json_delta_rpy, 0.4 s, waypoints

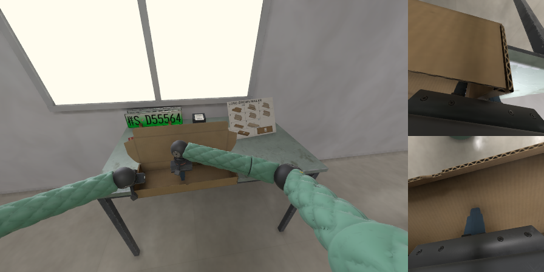R 730 30 875, 0 0 -100, -3 100 0, 0. L 740 269 883, 61 2 -79, -3 100 1, 30. Base. Camera 148 -9 1536, 83 -12 -55, -14 -99 0

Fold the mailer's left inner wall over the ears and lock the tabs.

{"right": {"position": {"x": 28.6, "y": -0.4, "z": -9.4}, "rotation": {"roll": -0.2, "pitch": 0.1, "yaw": 0.0}}, "left": {"position": {"x": -9.3, "y": -0.6, "z": 66.7}, "rotation": {"roll": -0.3, "pitch": 5.6, "yaw": 0.1}}, "base": {"forward": 0.2, "left": 0.1, "turn_left": 0.0}}
